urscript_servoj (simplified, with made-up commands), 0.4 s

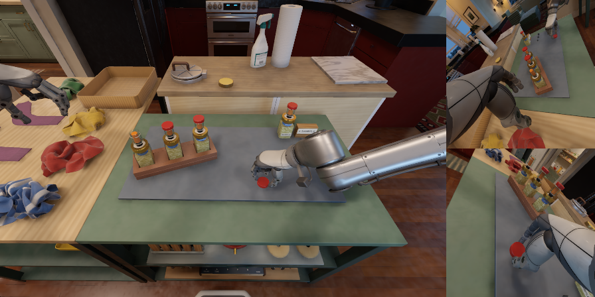R joints 85 69 -117 134 24 -27 63, 489 -134 77, 0 0 -100, 54 84 0, 20, tips 14 25 134, 16 76 135, 7 47 72, -11 44 63. L joints 38 96 -21 101 124 -73 -38, 545 481 305, 0 0 -100, -54 84 0, 67, tips 12 -9 134, 25 -93 136, 7 -93 135, -11 -43 71. Torso joints 679. Base. Head 0 46. Camera 135 2 599, 70 0 -72, 0 -100 0
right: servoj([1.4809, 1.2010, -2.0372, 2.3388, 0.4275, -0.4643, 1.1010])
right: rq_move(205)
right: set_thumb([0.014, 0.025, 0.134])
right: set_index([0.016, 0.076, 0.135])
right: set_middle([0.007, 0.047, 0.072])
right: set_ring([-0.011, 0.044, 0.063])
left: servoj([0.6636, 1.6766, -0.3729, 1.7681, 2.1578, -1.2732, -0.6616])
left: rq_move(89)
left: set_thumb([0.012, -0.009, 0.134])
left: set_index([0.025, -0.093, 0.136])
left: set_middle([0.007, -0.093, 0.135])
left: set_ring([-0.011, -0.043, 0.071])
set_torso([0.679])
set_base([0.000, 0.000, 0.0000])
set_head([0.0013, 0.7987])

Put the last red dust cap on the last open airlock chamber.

right: servoj([1.4940, 1.1839, -2.0333, 2.3372, 0.4429, -0.4737, 1.1076])
right: rq_move(241)
right: set_thumb([0.014, 0.032, 0.133])
right: set_index([0.017, 0.070, 0.134])
right: set_middle([0.007, 0.048, 0.070])
right: set_ring([-0.011, 0.046, 0.062])
left: servoj([0.6629, 1.6764, -0.3730, 1.7674, 2.1580, -1.2731, -0.6627])
left: rq_move(88)
left: set_index([0.025, -0.094, 0.135])
left: set_middle([0.006, -0.093, 0.135])
left: set_ring([-0.011, -0.044, 0.071])
set_base([0.000, 0.000, 0.0002])
